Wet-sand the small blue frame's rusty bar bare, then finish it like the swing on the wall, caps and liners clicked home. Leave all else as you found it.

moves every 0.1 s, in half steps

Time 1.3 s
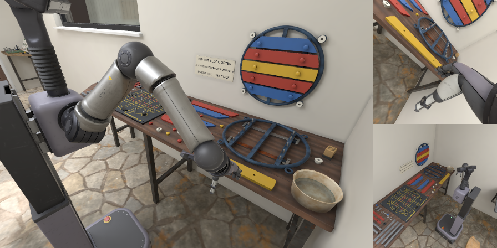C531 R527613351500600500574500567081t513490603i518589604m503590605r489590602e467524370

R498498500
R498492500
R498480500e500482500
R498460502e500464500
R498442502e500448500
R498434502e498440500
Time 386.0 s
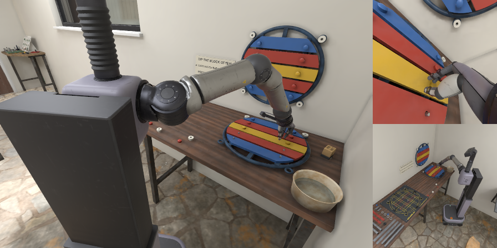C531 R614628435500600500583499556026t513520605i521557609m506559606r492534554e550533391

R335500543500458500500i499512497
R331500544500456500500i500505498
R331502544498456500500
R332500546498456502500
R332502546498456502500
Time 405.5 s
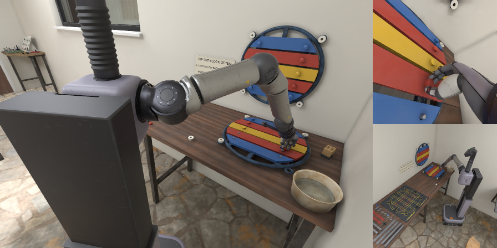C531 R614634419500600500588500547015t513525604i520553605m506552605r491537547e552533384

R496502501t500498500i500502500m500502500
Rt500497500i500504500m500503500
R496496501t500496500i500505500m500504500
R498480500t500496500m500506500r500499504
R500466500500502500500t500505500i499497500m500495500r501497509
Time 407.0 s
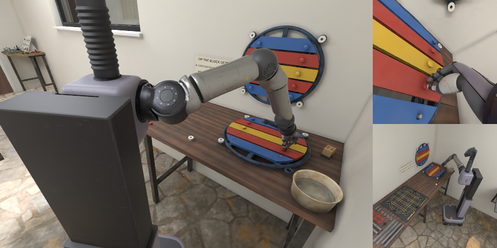C531 R614631419500600500588500547000t512534605i520546606m506543606r492534555e551530385

R498532498t501507498i499496499m499496499r500500499
R498550498t501510496i499495498m499494498r500500498
R497554496r500500498
R499544496t501509497i500497499m500499500r500500498
R501512496t502510497m500497499r500500498
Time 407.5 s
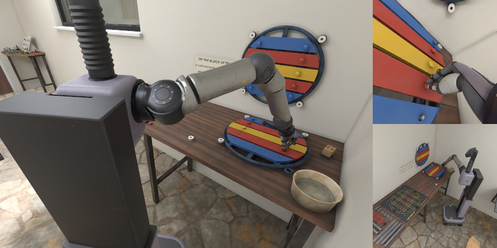C531 R614632420502600501588498547000t511534605i520542605m505540604r492534553e552534385

R501480496r500501498
R501472496
R499472496
Rt500507498m500498499
Ri499498499
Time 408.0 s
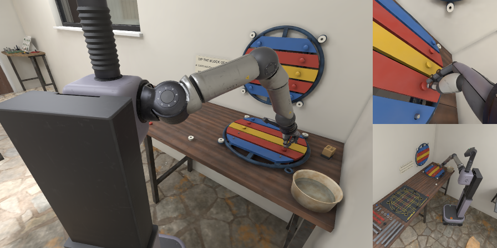C531 R614629419500600500588500547000t513536605i520542605m506541605r492535551e551529384

Rt500508497
Rm499497498
Rt501509497i499497499
Rt501512495i499495498m499495497r500500499
Rt501510497i499496499m500496498r500500498
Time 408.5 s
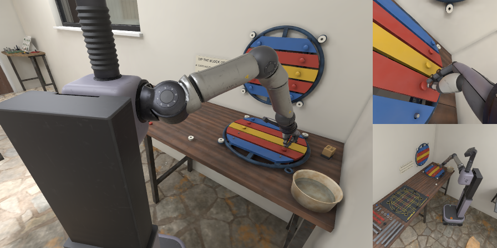C531 R614629419500600500588500547000t513537604i520542605m505541605r492535551e551528384

Rt500504499i499499500m500498500
hold
Rt500503499m500499499r500500501
Rt500503499i500499499m500499499r500500503
hold
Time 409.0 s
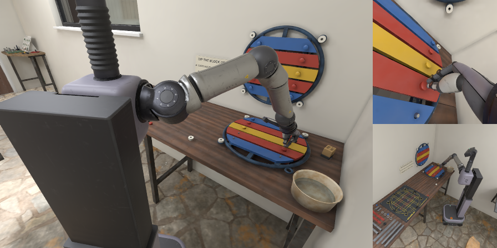C531 R614629419500600500588500547000t513536605i520543606m506542605r492535551e551528384

Rr500499503
Rt500504498i500498499
hold
Rt500505498i499498500m499498499r500500499
Ri499498500
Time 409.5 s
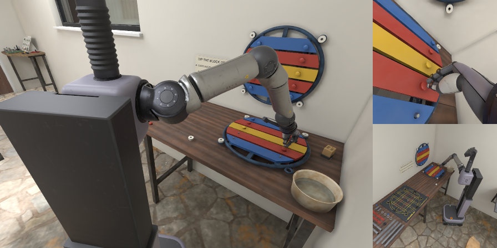C531 R614629419500600500588500547000t513536604i520543605m505542605r492534553e551528384

R489494504500498500500t500502499i499501500m500501500
R471490510500494500500t500490501i501510501m501512501r500500501
R437490523500490500500t500479500i501520500m501521500r500500503
R397492535500486500500t500477500i500521500m500522500
R365494547500482500500
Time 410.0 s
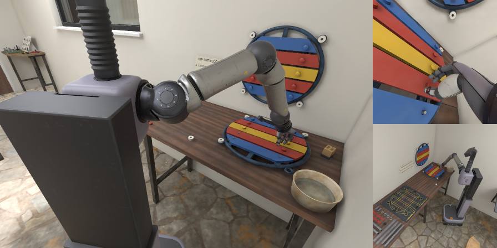C531 R607628422500600500586500550028t513520605i521560606m506560606r492534555e548524386

R341496554500478500500
R332498556500478500500
R328498557500476500500t500499500e442460558
R327498555500476500500
R327498555500476502500
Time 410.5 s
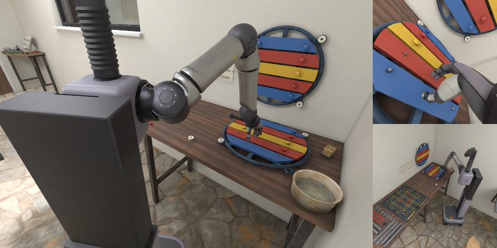C531 R575627433501600500578499563042t513512604i520566606m505567606r492534555e537515398

R327500555500476502500
R328500557500476502500
R328500557500476500500
R328500557500478500500
R328500557500478500500
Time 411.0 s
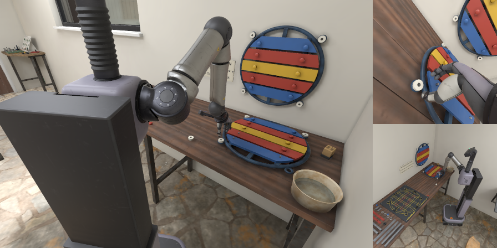C531 R545627443500600501568499573042t513512604i520566606m505567606r492534555e521511412

R328500557500476500500
R335506553498476500500
R349516548498478502500
R379534536500482502500
R417552525
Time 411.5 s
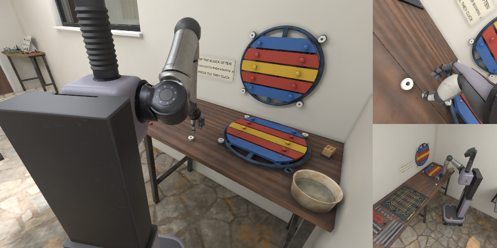C531 R511629455500600500555500584042t513512604i520566606m505567606r492534555e498513423

R454552513
R481536506
hold
R498504498500500500500
R498500498
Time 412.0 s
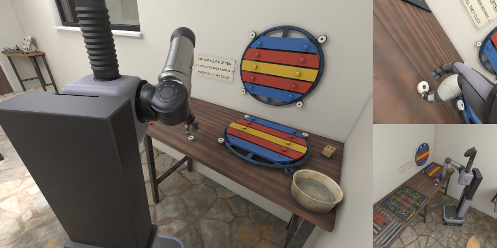C531 R505636457500600500553500585042t513512604i520566606m505567606r492534555e496519427

hold
hold
R500506498
R499518494t500501500i500499500m500499500
R499526494t500510500i500490500m500490500
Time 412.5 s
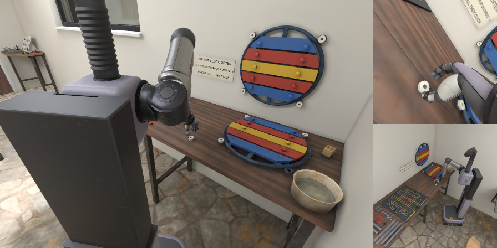C531 R505637457500600500553500585042t513512604i520566606m505567606r492534555e496520428

R499532494t500503500i500498500m500498500
R499528496t501510499i500495499m500495499r500500499
R500522498t500504500i500494500m500494500r499500500
Ri500494500m500494500r500500501
R498506498t500498500i500499500m500498500r500500501
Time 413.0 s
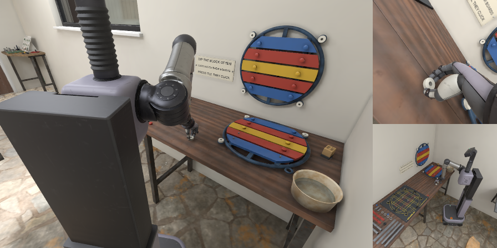C531 R505642456500600500553500585026t513520605i520557606m505558606r491534555e497525430

Rt501508498i499498499m500498498r500500499
R498502498t501516495i499495498m500495497r500500497
Rt502520494i499492498m500493497
Rr500500498
R500496500i499491497m500491497r500500498
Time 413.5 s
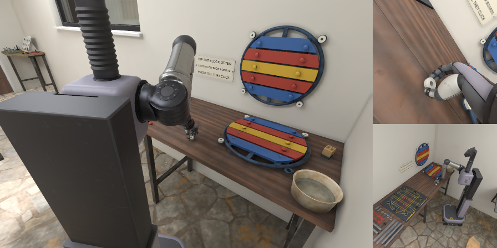C531 R505643456500600500553500585023t513522603i520557605m505558605r491534553e497525430

R500492500r500500498
R500472498r500500498
R502444498
R518426486500504500500i499492498r500500498
R543422471498512502500
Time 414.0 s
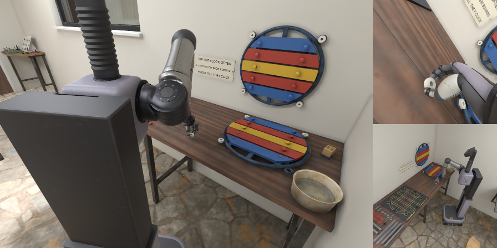C531 R506636456500600500553500585023t513522604i520557605m506558605r491534550e497519427

R578438450497522505500
R609462432497532505500r500501498
R631482419497538507500
R641494411497540507500
R647498408495542507500
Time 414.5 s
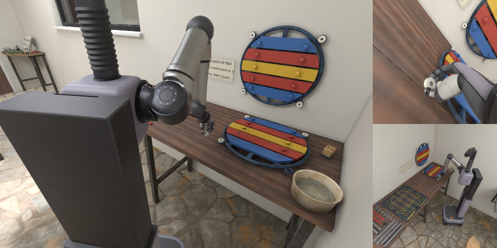C531 R526628443496600499569503572023t513522604i520557605m506558605r491535548e512511417

R648500405495542507500r500501499
R648500403495542505500
R648500405495542505500
R646498406495542505500
R648498405495542507500
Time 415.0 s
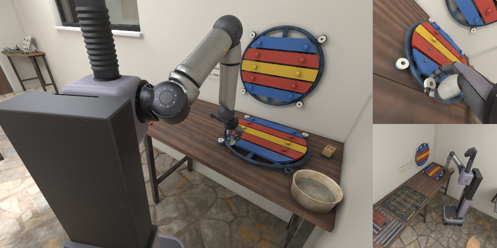C531 R553629427491600498585509552023t513522604i520557605m506558605r491536547e530510402

R648498405495542507500
R648498405495542507500
R648498405495542505500
R648498405495542505500
R643498408497542505500
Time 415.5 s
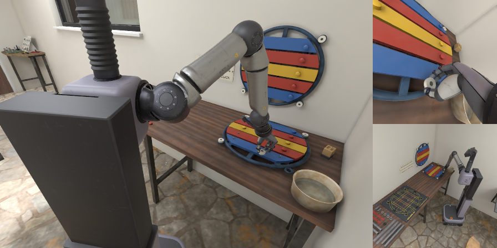C531 R586629407485599499596515523023t513522604i520557605m506558605r491536547e541514390

R636498414497540505500
R614508426497536505500
R587524444497530505500
R554536465496522503500
R527538482498514500500
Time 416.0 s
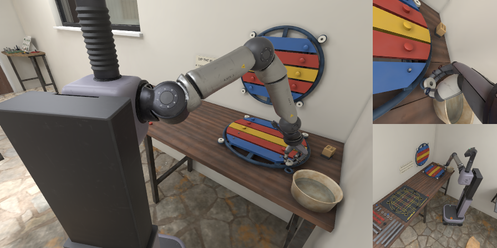C531 R607632393481598501598519500023t513522604i520557605m506558605r491536547e548524387

R511528492
hold
hold
hold
hold
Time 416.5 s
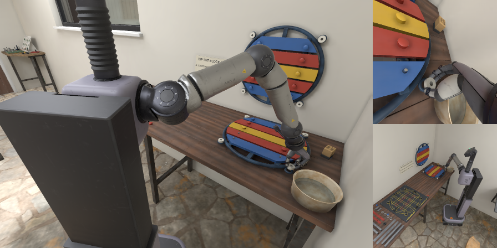C531 R609635392481598501598519496023t513522604i520557605m506558605r491536547e549528388

R496504503
R496510503
R496512503
R498512500
R502506500500500498500
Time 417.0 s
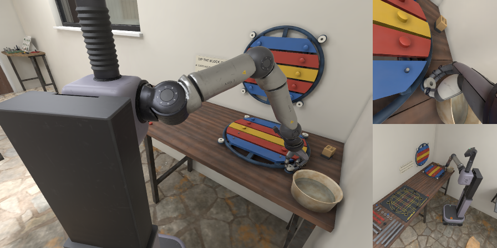C531 R609637392481598501598519496023t513522604i520557605m506558605r491536547e550530388

R502504500499500494500
R500502500499500484500
R494502501499500476500
R490502502500500471500
R490502500498500472500
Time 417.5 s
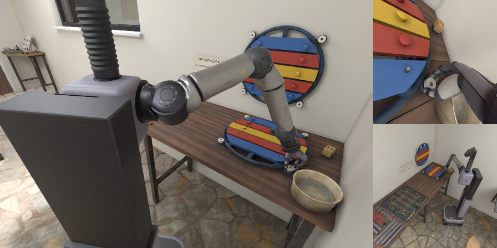C531 R609638392491600500600509496023t513522604i520557605m506558605r491536547e549530390

R492502500500500480500
hold
hold
R498498500
hold
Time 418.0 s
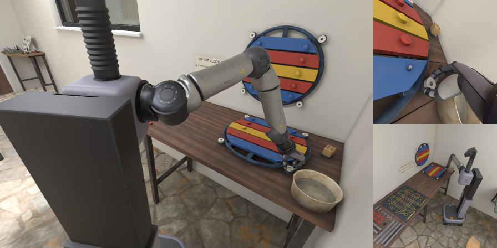C531 R608639392500600500600500496023t513522604i520557605m506558605r491536547e549530391

hold
R498500500t501509498i499496499m500496499
R498502500t501500500i500500501m500499500
Rt500499500i500502500m500501500
Rt500498500i500502500m500503500
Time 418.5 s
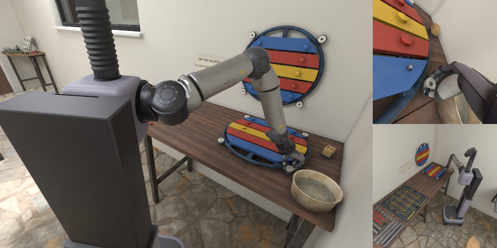C531 R608639392500600500600500496026t513520604i520558605m506559605r491536547e549530391

Rt500497500i500504500m500504500
R498498500t500496500i500504500m500504500
R498484498r500499502
R497472496t499504500i500495500m500496500r500498509
Ri500495500
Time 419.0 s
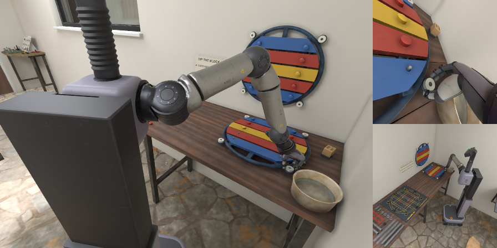C531 R608638392500600500600500496032t513517604i520561605m506562605r492534550e548529391

R496484499i500495500
Rt500503500i500495500m500495500
R498498500t500503500i500495500
Ri500495500m500495500
Rt500503500i500495500m500495500
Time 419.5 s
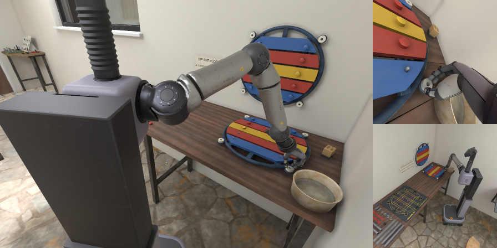C531 R608636392500600500600500496018t513523604i520553605m506555605r491534556e548527391

Rt500503500i500495500m500495500
R498500500t500503500m500495500
R498504500t500503500
R498510500t500503500
R498528500t500504500
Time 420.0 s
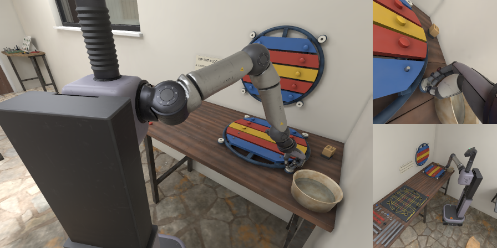C531 R608637392500600500600500496008t513527604i520548605m506548605r491534556e548528391

R498544500t500504500
R496546499t500505499i499498500m499498500r500500499
R496538499t501508497i499497499m499498499r500500498
R496508499t501510497m500497499r500500497
R496478499t502511497i500497499
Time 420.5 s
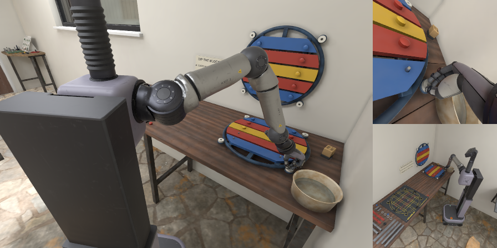C531 R608637392503600501600497496007t512526604i519546604m505546604r491534554e549530391

R496472499t502512496i500496499m500498499r500500498
R498470498
Rt501508497i499497499m500498499r500500498
Rt501507498m500497499r500500498
Rt500494502i500503501m500503502r500500504
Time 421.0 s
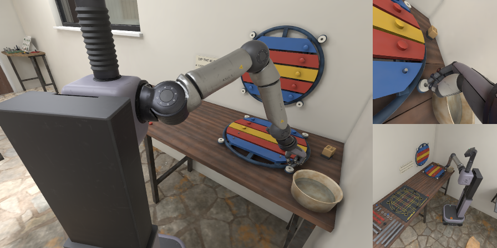C531 R608634392500600500600500496000t513536602i519543604m505543603r491534551e547526391

Rt500501500i500499500m500501501r500500503
Rt499495502i501504501m500504502r500500504
Ri501503501m500503501
R489494506500498500500t500487502i501512501m500512501
R476486515500496500500t500486501i500514500m500514500
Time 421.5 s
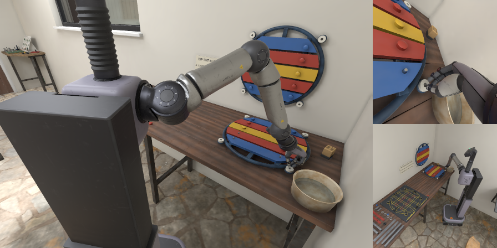C531 R608634392500600500600500496007t512529604i520549605m505549605r491534555e547525391

R449482532500490500500
R417484553500486500500m500506500
R386492572500482500500
R366496586500480500500
R355498592498478500500e438474569
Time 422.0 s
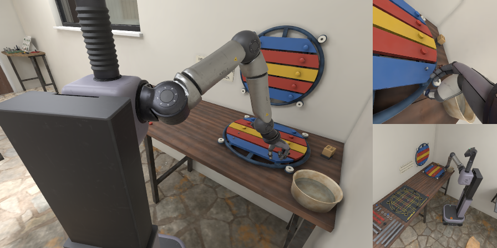C531 R592631403500600501600500506029t513519604i520561605m505560605r491534555e540519398

R352500595498478500500
R350500595498478500500
R350500595500478500500
R348500595500476500500
R347500594500476502500
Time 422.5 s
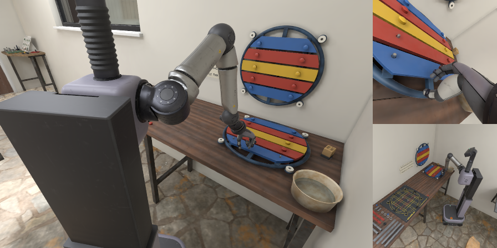C531 R563631422501600500598499521030t513518604i520561605m505560605r491534555e524516413

R347500594500476502500
R349500593500478502500
R349500593500478500500
R350500595500478500500
R348500595500476500500e356506524
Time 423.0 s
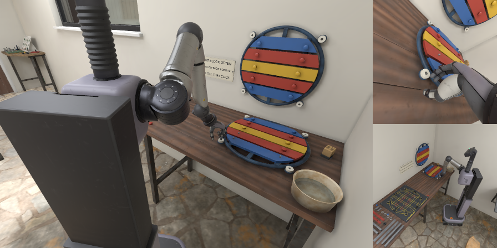C531 R534631441501600500593500536030t513518604i520561605m505560605r491534555e498515425

R348500595500476502500e388504510
R347500594500476502500e433504503
R349500593500478502500e476506503
R350500595500478500500e504514507
R352498595500478500500e500522512
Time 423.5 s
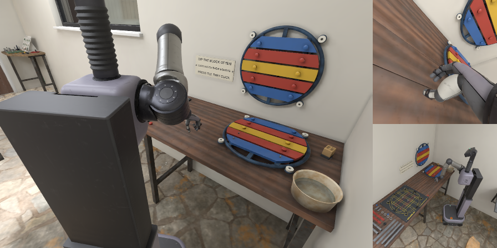C531 R507632458500600500587500549030t513518604i520561605m505560605r491534555e484517427

R350498595500478500500e502534518
R352498595500478502500e490544520
R349498593500478502500e491556524
R351498593500478502500e483566526
R349498593500478500500e479580527
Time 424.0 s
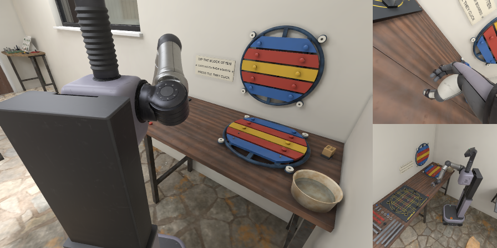C531 R475632479500600500578500563030t513518604i520561605m505560605r491534555e483526431

R350498595500476500500e476594525
R357502590500478500500e470608522
R370506583500478502500e464614515
R397520567500482502500e463612507
R428540547502484502500e463602499
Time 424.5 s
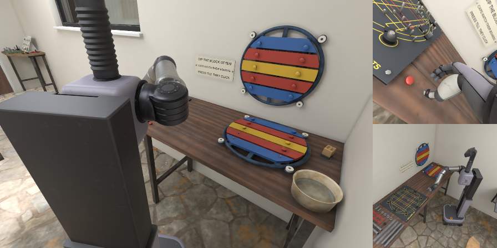C531 R448633496500600499568501573030t513518604i520561605m505560605r491534555e477546435

R458544527502488500500e473578495
R480534512e483548495
Re495524497
R498506500
hold
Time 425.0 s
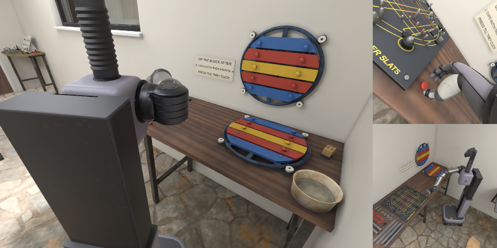C531 R442638500500600499564500577030t513518604i520561605m505560605r491534555e473556434

hold
hold
R502508498
R501518496
R501528496
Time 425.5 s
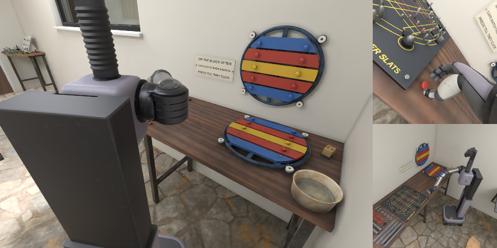C531 R443640499500600500564500577030t513518604i520561605m505560605r491534555e473557434

R502530498t500505500i500497500m500496500
R500526498t500506500i500496500
R500518498m500495500
Rt500504500i500496500m500495500
Ri500496500
